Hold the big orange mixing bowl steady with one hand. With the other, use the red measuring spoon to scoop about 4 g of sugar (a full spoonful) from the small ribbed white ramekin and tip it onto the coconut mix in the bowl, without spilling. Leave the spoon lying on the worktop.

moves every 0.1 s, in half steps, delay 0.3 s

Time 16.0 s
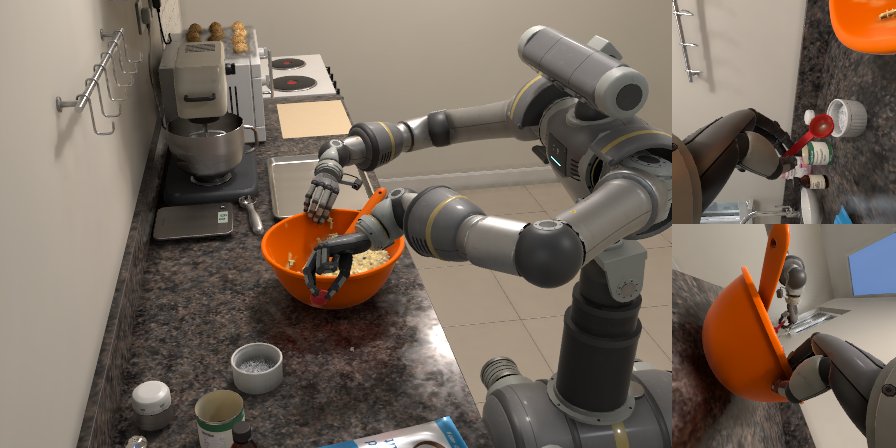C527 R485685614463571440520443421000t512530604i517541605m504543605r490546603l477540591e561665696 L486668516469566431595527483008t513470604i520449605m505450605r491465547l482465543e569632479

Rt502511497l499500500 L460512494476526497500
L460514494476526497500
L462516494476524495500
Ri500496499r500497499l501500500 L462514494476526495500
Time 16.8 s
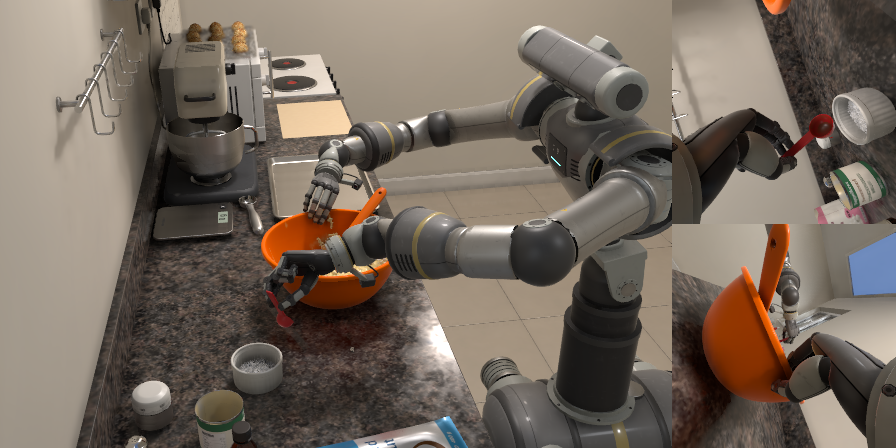C527 R485685614463571440520443421000t512530604i517541605m504543605r489546603l476540592e561665696 L467672513444541428581506441008t513470604i520450605m505450605r491464547l482465543e567632482

L462512492478526497500
L464514494478524495500
L470510495482520497500
L480508495488514499500
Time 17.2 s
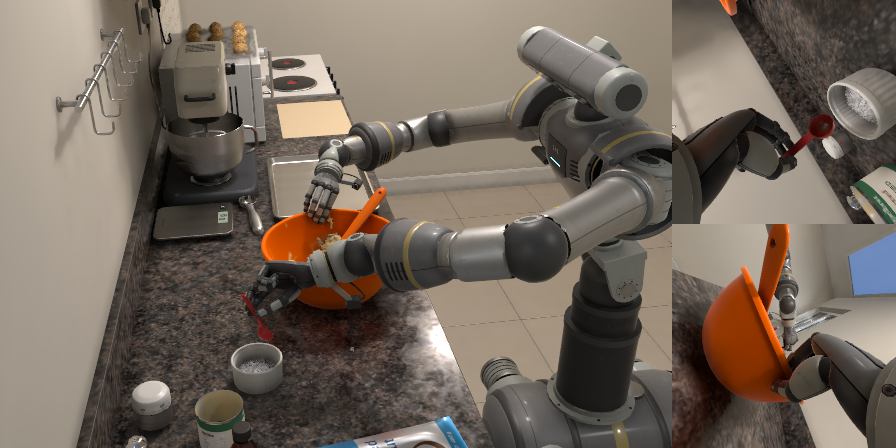C527 R485685614463571440520443420000t512530604i517541605m504543605r489546603l477540592e561665697 L457676511430528434566490426008t513470604i520450605m505450605r491464547l482465543e565632484

L490504496494508498500
Ri500495498m500497499r501496498 L496502500
L500500502500500500500
hold
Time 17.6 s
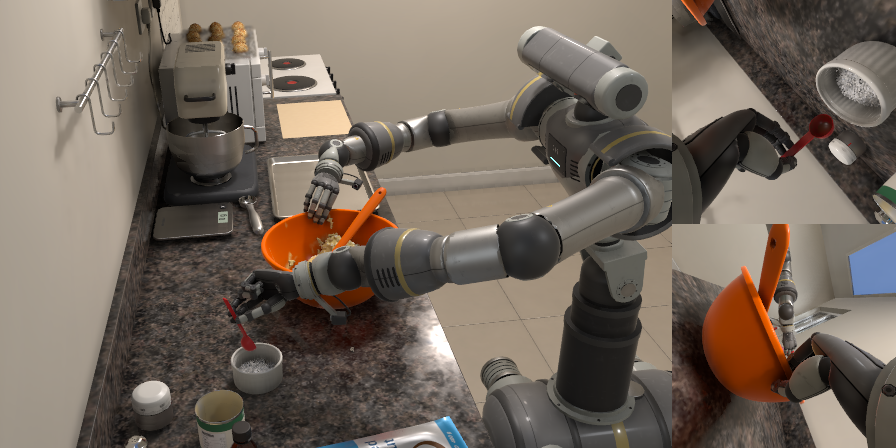C527 R485685614463571440520443420000t512530604i517541605m504543605r489546603l477540592e561665697 L452677511424523440557481420008t513470604i520450605m505450605r491464547l482465543e563632486

hold
hold
hold
hold
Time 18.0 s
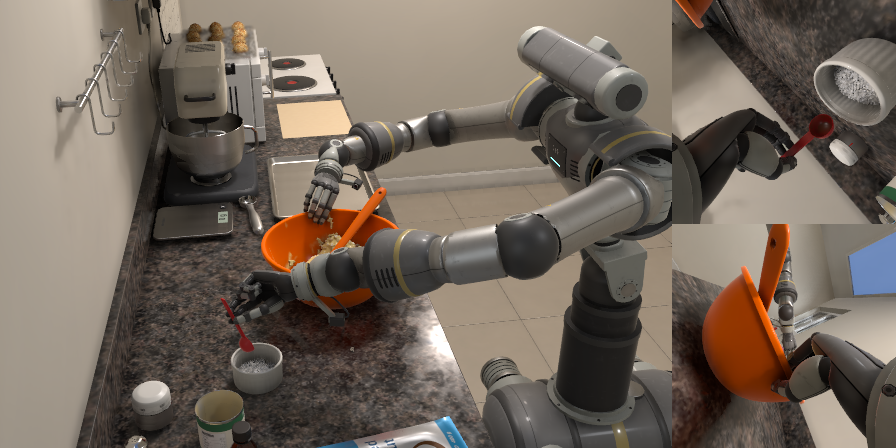C527 R485685614463571440520443420000t512530604i518541605m503543606r490546602l477540592e561665697 L452677511424523440557481420008t513470604i520450605m505450605r491464547l482465543e563632486

hold
Rt503511496i500496498r500497499
hold
hold
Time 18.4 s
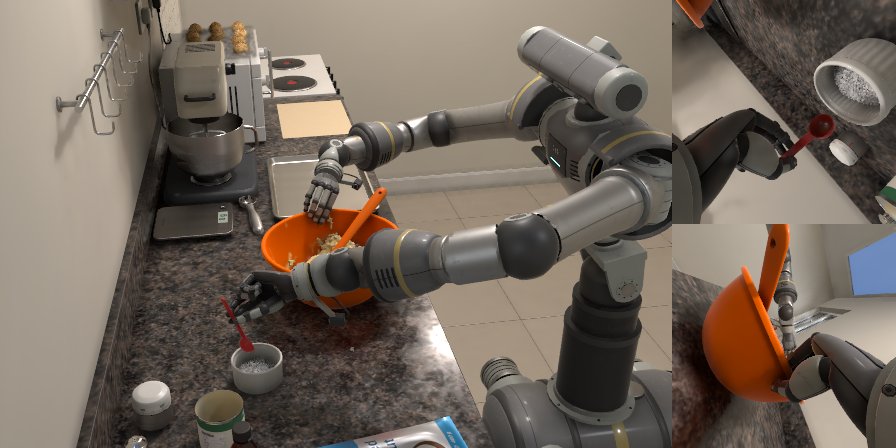C527 R485685614463571440520443421000t512530604i518541605m503543606r490546602l477540592e561665697 L452677511424523440557481420008t513470604i520450605m505450605r491464547l482465543e563632486

hold
hold
hold
hold
